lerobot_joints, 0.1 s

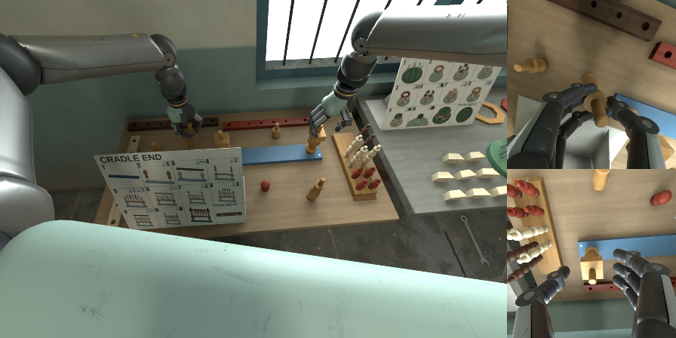R joints 108 24 -123 83 -66 19 46, 605 -177 934, 0 1 -100, -22 98 1, 66, tips 0 -43 145, 23 41 147, 0 41 147, -23 40 147. L joints 96 42 -115 84 -71 1 -110, 589 329 861, 4 8 -100, 47 -88 -5, 32, tips 0 31 146, 23 -2 143, 0 -18 147, -23 -1 143. Torso joints 737. Base. Head 8 60. Camera 122 10 1447, 49 7 -87, 14 -99 0
{"right_j1.pos": 107.9, "right_j2.pos": 23.9, "right_j3.pos": -122.8, "right_j4.pos": 83.3, "right_j5.pos": -66.2, "right_j6.pos": 19.2, "right_j7.pos": 46.0, "right_grip.pos": 52, "right_thumb_x.pos": 0.0, "right_thumb_y.pos": -42.9, "right_thumb_z.pos": 145.5, "right_index_x.pos": 23.0, "right_index_y.pos": 40.8, "right_index_z.pos": 146.9, "right_middle_x.pos": 0.0, "right_middle_y.pos": 41.0, "right_middle_z.pos": 147.0, "right_ring_x.pos": -23.0, "right_ring_y.pos": 40.4, "right_ring_z.pos": 147.0, "left_j1.pos": 95.6, "left_j2.pos": 41.8, "left_j3.pos": -114.7, "left_j4.pos": 83.5, "left_j5.pos": -71.0, "left_j6.pos": 1.4, "left_j7.pos": -110.0, "left_grip.pos": 25, "left_thumb_x.pos": 0.0, "left_thumb_y.pos": 31.2, "left_thumb_z.pos": 146.2, "left_index_x.pos": 23.0, "left_index_y.pos": -1.7, "left_index_z.pos": 142.9, "left_middle_x.pos": 0.0, "left_middle_y.pos": -18.0, "left_middle_z.pos": 146.6, "left_ring_x.pos": -23.0, "left_ring_y.pos": -0.7, "left_ring_z.pos": 142.7, "t1.pos": 737.5, "forward.pos": 0.0, "left.pos": 0.0, "turn_left.pos": 0.0, "pan.pos": 7.8, "tilt.pos": 60.1}

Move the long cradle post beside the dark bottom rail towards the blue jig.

{"right_j1.pos": 107.9, "right_j2.pos": 23.9, "right_j3.pos": -122.8, "right_j4.pos": 83.3, "right_j5.pos": -66.2, "right_j6.pos": 19.2, "right_j7.pos": 46.0, "right_grip.pos": 53, "right_thumb_x.pos": 0.0, "right_thumb_y.pos": -43.8, "right_thumb_z.pos": 145.4, "right_index_x.pos": 23.0, "right_index_y.pos": 40.5, "right_index_z.pos": 146.9, "right_middle_x.pos": 0.0, "right_middle_y.pos": 40.6, "right_middle_z.pos": 147.0, "right_ring_x.pos": -23.0, "right_ring_y.pos": 40.8, "right_ring_z.pos": 147.1, "left_j1.pos": 94.7, "left_j2.pos": 41.7, "left_j3.pos": -114.8, "left_j4.pos": 83.1, "left_j5.pos": -70.2, "left_j6.pos": 1.0, "left_j7.pos": -110.2, "left_grip.pos": 13, "left_thumb_x.pos": 0.0, "left_thumb_y.pos": 21.8, "left_thumb_z.pos": 144.2, "left_index_x.pos": 23.0, "left_index_y.pos": 1.5, "left_index_z.pos": 141.3, "left_middle_x.pos": 0.0, "left_middle_y.pos": -16.2, "left_middle_z.pos": 146.1, "left_ring_x.pos": -23.0, "left_ring_y.pos": 0.1, "left_ring_z.pos": 142.0, "t1.pos": 737.5, "forward.pos": 0.0, "left.pos": 0.0, "turn_left.pos": 0.0, "pan.pos": 7.8, "tilt.pos": 60.1}
